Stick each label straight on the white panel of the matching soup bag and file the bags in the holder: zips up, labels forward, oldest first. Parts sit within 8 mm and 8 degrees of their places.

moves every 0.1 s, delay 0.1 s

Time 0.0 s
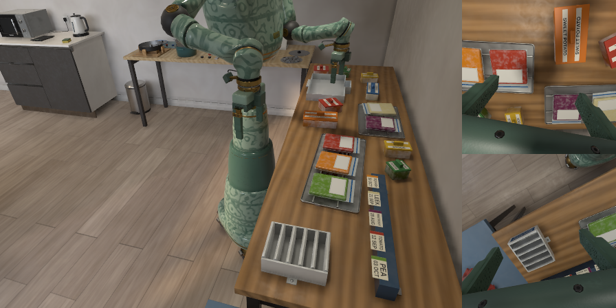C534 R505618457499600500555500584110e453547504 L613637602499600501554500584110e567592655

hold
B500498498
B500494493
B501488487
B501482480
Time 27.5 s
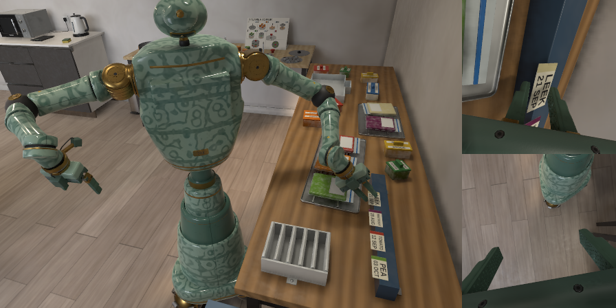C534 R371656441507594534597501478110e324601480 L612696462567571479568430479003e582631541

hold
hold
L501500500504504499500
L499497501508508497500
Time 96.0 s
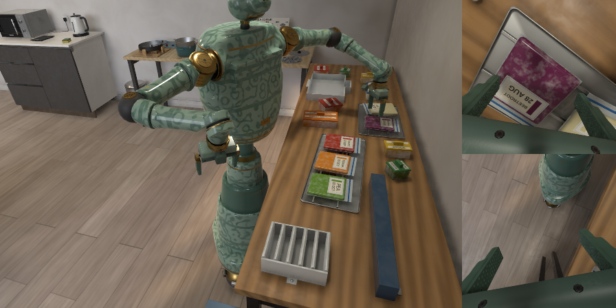C534 R477656460489594533596501529110e416601471 L672692617501600493493507599107e618604656

L489520506
L487525506500501501500
L489523505
L494518503500500500500
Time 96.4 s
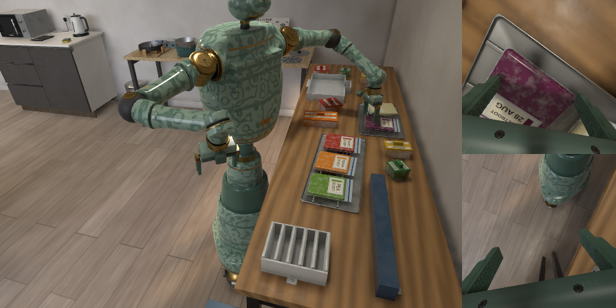C534 R477656460489594533596501529110e416601471 L667702619500600493493507600107e618606656

L498512501
L498512500
hold
hold
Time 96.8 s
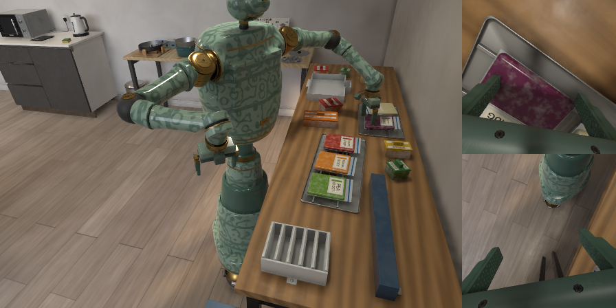C534 R477656460490594533596501529110e416601471 L667703619501600495493505600106e618607656

hold
hold
hold
L498508498496505501500
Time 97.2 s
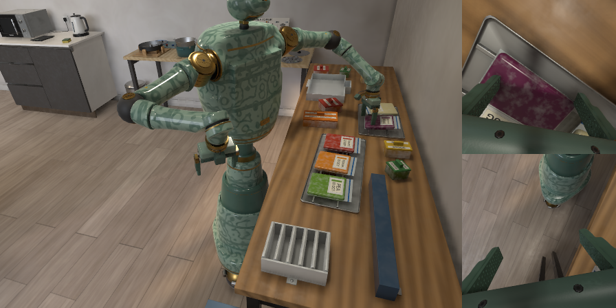C534 R477656460490594533596501529110e416601471 L667703619501600496492504600106e618607656

L495507496497510501500
L496506496497515502500
L498505497496518502500
L500505498496519502500
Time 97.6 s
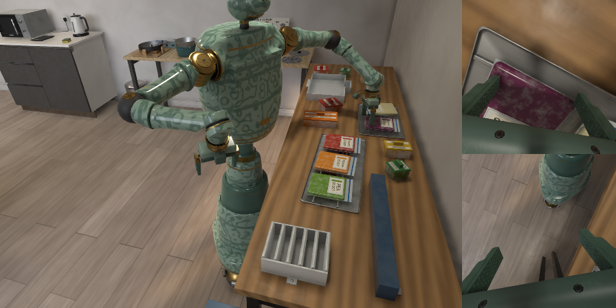C534 R477656460489594533596501529110e417601471 L665703619500600496515504599107e618607656

L501505499496519502500
L502505500497519501500
L504505500497519501500
L505505500497520501500
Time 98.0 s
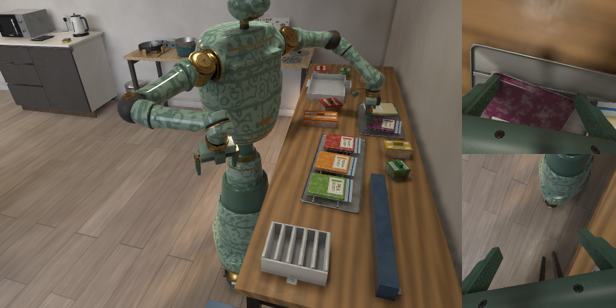C534 R477656460489594533596501529110e416601471 L667703620498600495542505591107e618607656

L505505500498520502500
L505504500498519502500
L505504500498519501500
L506504501499519501500
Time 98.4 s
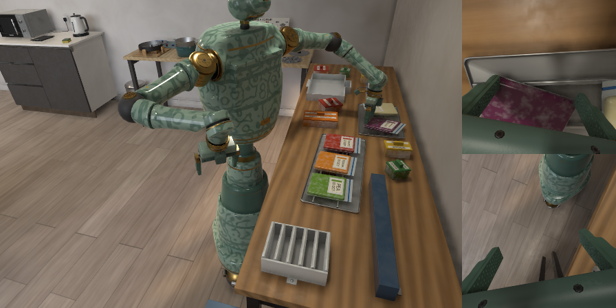C534 R477656460489594533596501529110e417601471 L669704620496600495563507577107e619609654

L507504500500519501500
L508504499500518501500
L509504499499518501500
L509505499499519501500
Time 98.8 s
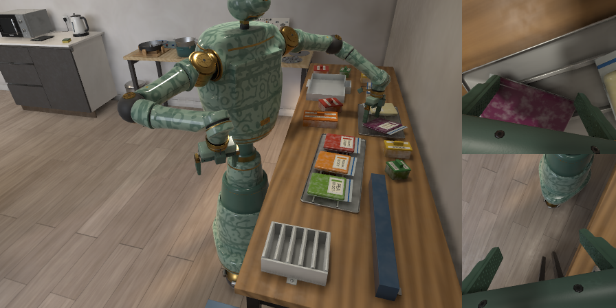C534 R477656460489594533596501529110e416601471 L672704621494600496582507557106e620612651

L509505499500519500500
L509505498500519500500
L510505498499519501500
L510506496499519502500
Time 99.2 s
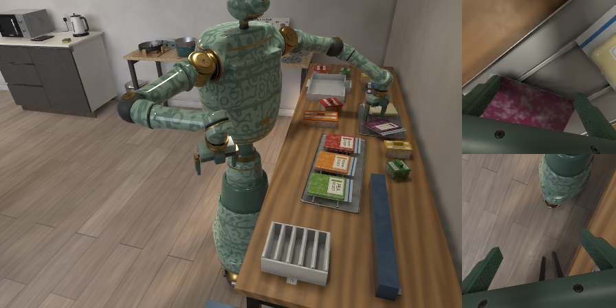C534 R477656460490594533596501529110e416601471 L676703621495600498594505533106e621614648

L508507495500519503500
L507507495500520503500
L506506494500520503500
L506506494500518503500
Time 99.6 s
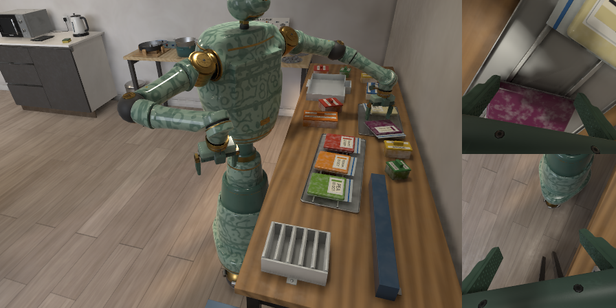C534 R477656460489594533596501529110e417601471 L681703620495600500600505503106e622617643

L505506495500516503500
L502505497500511503500
hold
L498504497500502502500
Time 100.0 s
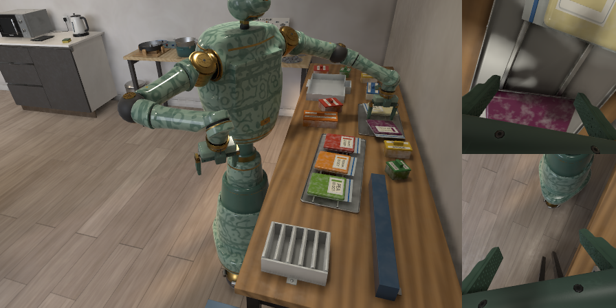C534 R477656460489594533596501529110e417601471 L682703620494600501599506491106e623619640

hold
L498505498
L501500500500500500500
L499498498501501502500
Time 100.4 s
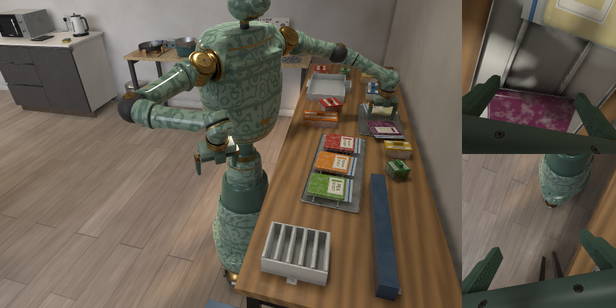C534 R477656460489594533596501529110e416601471 L683703619496600500599504491106e623619641

L495495496502503505460
L491490491504508506460
L489486488506514506460
L488487486509519505460
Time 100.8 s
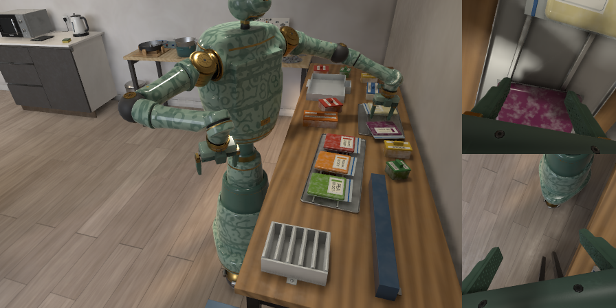C534 R477656460489594533596501529110e416601471 L680699616489599507597513480067e624618638

L487492484511523505460
L486494482511524506468
L487494483511524506500
L487494483512525505500
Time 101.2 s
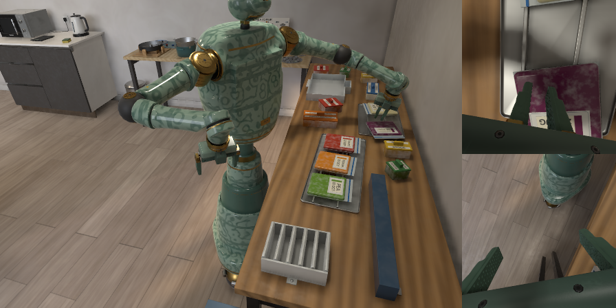C534 R477656460489594533596501529110e416601471 L674696607486594530580529447021e626619631

L486495482512525505500
L487495482512524505500
L488494483512524506500
L489493482511524506500
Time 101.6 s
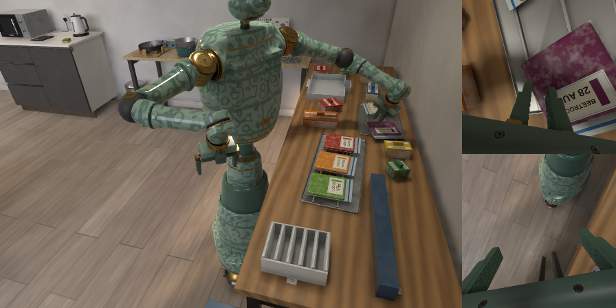C534 R477656460489594533596501529110e416601471 L670694600492588548556544430021e626621622

L488494482511525505500
L489494482512525505500
L489494481512524505500
L489494481511524505500
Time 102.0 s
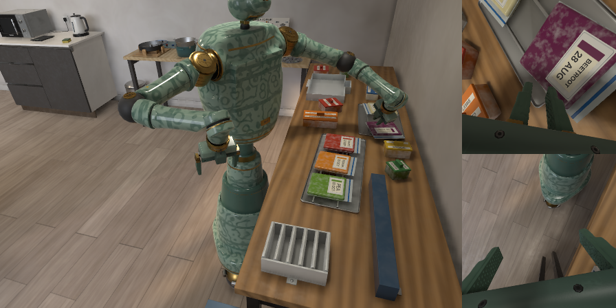C534 R477656460489594533596501529110e416601471 L665691591505578562523560423021e626623614

L489494481511524506500
L490494481512524505500
L490494480512524505500
L491498482510522505500
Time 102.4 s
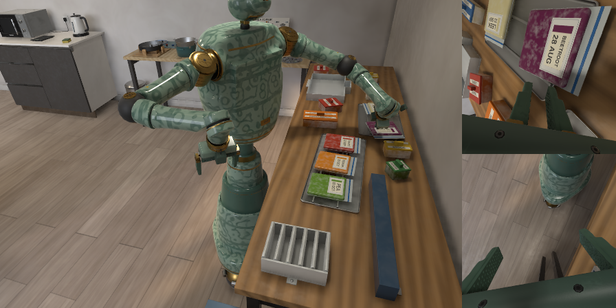C534 R477656460489594533596501529110e416601471 L661688581526567570485574435021e625625607

L493503485509519504500
L496512492506513503500
L500521499503508502500
L502521503
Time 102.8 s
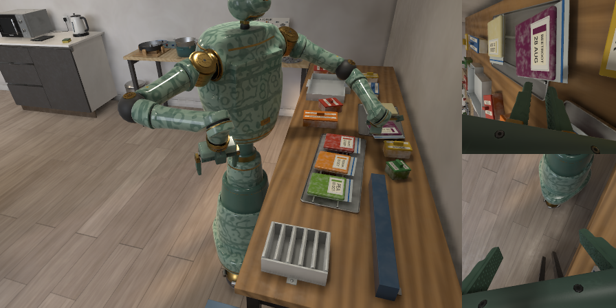C534 R477656460489594533596501529110e416601471 L660694578535563570471578444021e622629603

L501516503500501500500
L501509502
hold
hold
